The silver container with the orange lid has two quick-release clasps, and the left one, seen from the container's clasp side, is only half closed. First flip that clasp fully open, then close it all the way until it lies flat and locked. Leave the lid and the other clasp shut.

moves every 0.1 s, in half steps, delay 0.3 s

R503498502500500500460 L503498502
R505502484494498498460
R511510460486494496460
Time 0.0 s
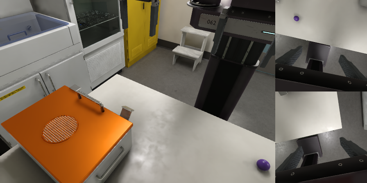C540 R504556395500600500419500558110e549454426 L570556344500600500419500558110e619457371

R515518431478490493460
R515524408472488492460 L503500499
R515524394467490493460
R509522388463492495471
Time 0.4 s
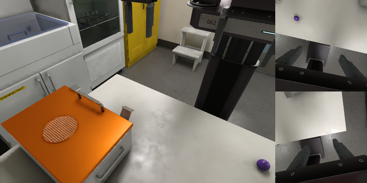C540 R506559387503600491417508555054e547456424 L570555344500600500419500558110e619457371

R502522388461492499500
R496522389460494503500
R487524390462498507500
R478526392463504510500
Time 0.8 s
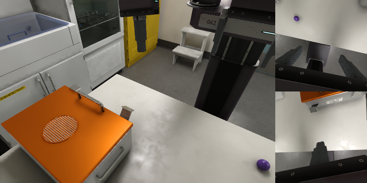C540 R507564363508594468414523545000e542462417 L570556343500600500419500558110e619457371

R469534403467508515500
R461542419475512517500
R464540444483512515500
R473530469490510512500
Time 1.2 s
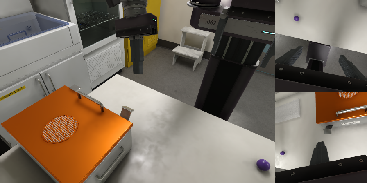C540 R502571341501584446412527540000e536471409 L570556344500600500419500558110e619457371

R485516486495506508500
R494504494
hold
R502498501
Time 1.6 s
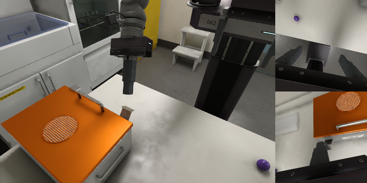C540 R495579332491579440413523544000e534478404 L570556343500600500419500558110e619457371

hold
hold
L502498501
hold
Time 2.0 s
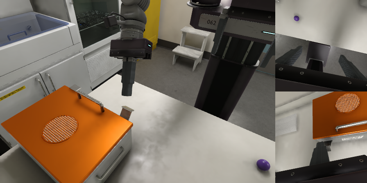C540 R495579332490579440413522544000e534478404 L570556344500600500419500558110e619457371

R504494500
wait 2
R503502499
R500516493
R493530484500498500500
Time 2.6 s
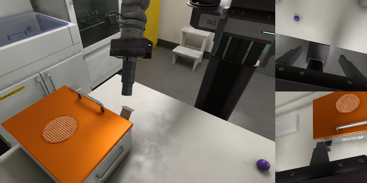C540 R495578332490579439413522544000e534478404 L570556344500600500419500558110e619457371

R491534480
R490534482
R492528490
R500522500
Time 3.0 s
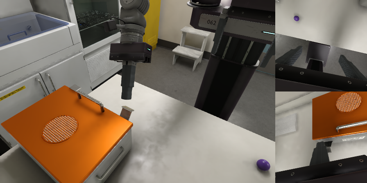C540 R495582330490579440413522543000e533481402 L570555344500600500419500558110e619457371

R510522514
R518526523
R517528525
R515530521
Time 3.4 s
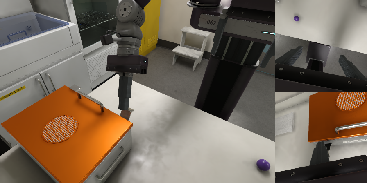C540 R493589328491579440413523543000e530488399 L570556343500600500419500558110e619457371

R514524516
R510516511
hold
hold
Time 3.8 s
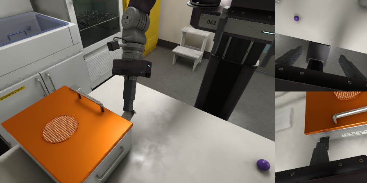C540 R496596333490579439413522543000e529490399 L570555344500600500419500558110e619457371

hold
R503498502
hold
R506502506
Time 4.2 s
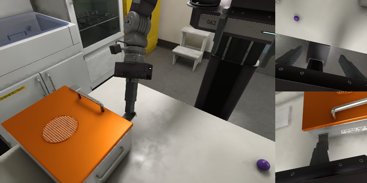C540 R497597333490579439413522543000e529490399 L570556344500600500419500558110e619457371

R508504510
R502498501
R503498499
R503498499500500500500
hold
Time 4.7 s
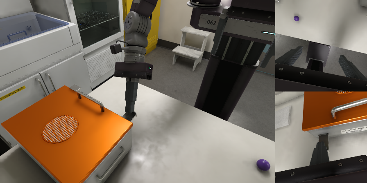C540 R497597334490579439412522543000e529490399 L570556343500600500419500558110e619457371

hold
hold
R507484507
R512476515
